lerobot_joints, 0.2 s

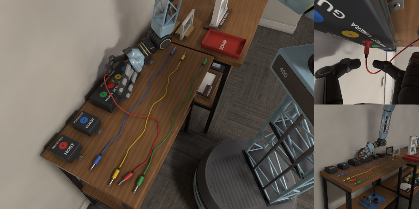R joints 48 66 -1 102 -70 -61 -79, 701 -388 109, 86 25 -44, -29 96 -2, 30, tips 0 -27 158, 30 123 159, 0 26 160, -30 123 158. Torso joints 687. Base. Camera 641 335 856, -12 -58 -81, -98 20 0
{"j1.pos": 47.7, "j2.pos": 65.8, "j3.pos": -1.3, "j4.pos": 102.4, "j5.pos": -70.5, "j6.pos": -60.8, "j7.pos": -78.7, "grip.pos": 19, "thumb_x.pos": 0.0, "thumb_y.pos": -27.2, "thumb_z.pos": 157.8, "index_x.pos": 30.3, "index_y.pos": 123.0, "index_z.pos": 158.6, "middle_x.pos": 0.0, "middle_y.pos": 25.7, "middle_z.pos": 160.0, "ring_x.pos": -30.3, "ring_y.pos": 123.1, "ring_z.pos": 158.1, "t1.pos": 687.1, "forward.pos": 0.0, "left.pos": 0.0, "turn_left.pos": 0.0}

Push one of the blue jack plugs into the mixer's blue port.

{"j1.pos": 48.1, "j2.pos": 58.7, "j3.pos": -4.4, "j4.pos": 107.8, "j5.pos": -75.0, "j6.pos": -57.8, "j7.pos": -77.8, "grip.pos": 17, "thumb_x.pos": 0.0, "thumb_y.pos": -25.9, "thumb_z.pos": 157.9, "index_x.pos": 30.3, "index_y.pos": 125.2, "index_z.pos": 156.4, "middle_x.pos": 0.0, "middle_y.pos": 23.9, "middle_z.pos": 160.0, "ring_x.pos": -30.3, "ring_y.pos": 124.0, "ring_z.pos": 157.2, "t1.pos": 688.4, "forward.pos": 0.1, "left.pos": 0.0, "turn_left.pos": 0.0}
